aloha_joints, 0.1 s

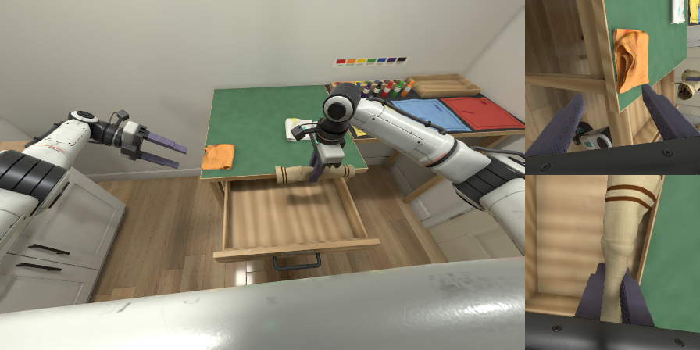R joints 58 40 -61 102 68 -101 -35, 457 -203 857, 0 0 -100, 100 -2 0, 19. L joints 69 23 -50 8 106 -95 -24, 587 251 846, -2 -80 -61, -1 -60 80, 85. Torso joints 363. Base. Head -6 54. Camera 142 -7 1322, 58 -6 -81, -10 -100 0
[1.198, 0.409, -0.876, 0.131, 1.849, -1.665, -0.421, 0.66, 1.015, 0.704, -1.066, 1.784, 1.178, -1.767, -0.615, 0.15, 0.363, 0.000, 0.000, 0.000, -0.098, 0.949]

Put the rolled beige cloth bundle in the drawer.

[1.199, 0.409, -0.876, 0.131, 1.849, -1.665, -0.421, 0.66, 0.980, 0.732, -1.067, 1.859, 1.175, -1.764, -0.571, 0.12, 0.363, 0.000, 0.000, 0.000, -0.101, 0.949]
